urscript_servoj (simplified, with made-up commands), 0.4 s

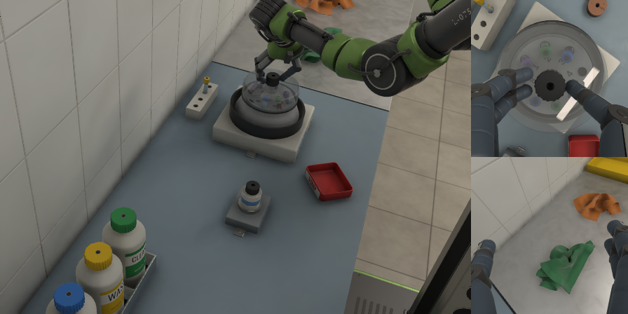R joints 58 -3 113 56 -70 57, 453 -606 360, 60 -60 -54, -72 -69 -4, 126, tips 0 -75 146, 12 74 147, -12 74 147. L joints -31 25 64 40 -94 53, 521 -141 181, 20 -25 -95, -87 -48 -6, 38, tips 0 27 145, 12 -27 146, -12 -28 146. Torso joints 830. Base. Camera 295 1102 973, 18 -74 -65, -94 -32 11
right: servoj([1.0160, -0.0538, 1.9759, 0.9723, -1.2272, 0.9965])
right: rq_move(0)
right: set_thumb([0.000, -0.075, 0.146])
right: set_index([0.012, 0.074, 0.147])
right: set_middle([-0.012, 0.074, 0.147])
left: servoj([-0.5360, 0.4280, 1.1118, 0.6947, -1.6418, 0.9331])
left: rq_move(179)
left: set_thumb([0.000, 0.027, 0.145])
left: set_index([0.012, -0.027, 0.146])
left: set_middle([-0.012, -0.028, 0.146])
set_torso([0.830])
set_base([0.000, 0.000, 0.0000])

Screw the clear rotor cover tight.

right: servoj([1.0143, -0.0531, 1.9746, 0.9712, -1.2257, 0.9970])
left: servoj([-0.6273, 0.4223, 1.1639, 0.5174, -1.2521, 1.9682])
left: rq_move(173)
left: set_thumb([0.000, 0.029, 0.145])
set_base([0.000, 0.000, -0.0003])
